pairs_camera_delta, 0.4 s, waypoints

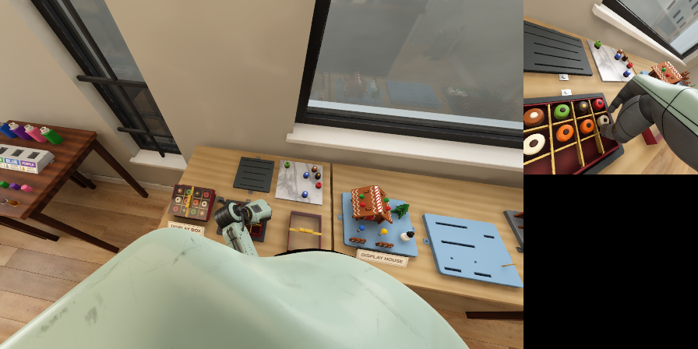R -19 188 903, -1 55 83, 82 -48 33, 17, tips 20 31 149, 20 81 150, 8 54 85, -13 49 78. Base. Head 44 56. Camera 915, 0 -56 -83

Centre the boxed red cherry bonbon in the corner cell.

position x=+0 y=-3 z=-3 rotation rx=-0.1 ry=+0.0 rz=+0.0 grip=+1 thumb thumb_x=+0 thumb_y=+0 thumb_z=+0 index index_x=+0 index_y=+0 index_z=+0 middle middle_x=+0 middle_y=+0 middle_z=+3 ring ring_x=+0 ring_y=+0 ring_z=+1 | base forward=+0 left=+0 turn_left=+0.0 | head pan=-0.2 tilt=+0.0
